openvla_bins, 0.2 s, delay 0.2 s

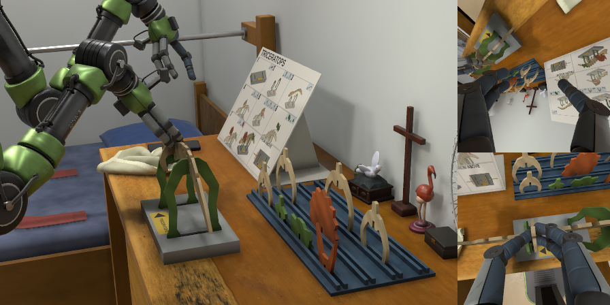R -118 -32 1384, 61 71 35, 23 26 -94, 0, tips 0 -9 145, 12 8 146, -12 9 146. L -115 -187 1588, 38 92 -9, 47 -10 88, 79, tips 0 49 145, 12 -48 147, -12 -47 147. Base. Camera 593, -4 -95 -32

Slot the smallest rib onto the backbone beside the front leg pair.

128 128 128 128 128 128 8 128 120 131 128 136 131 128 136 131 128 128 128 128 128 128 162 128 128 128 128 128 128 128 128 128 128 128 128
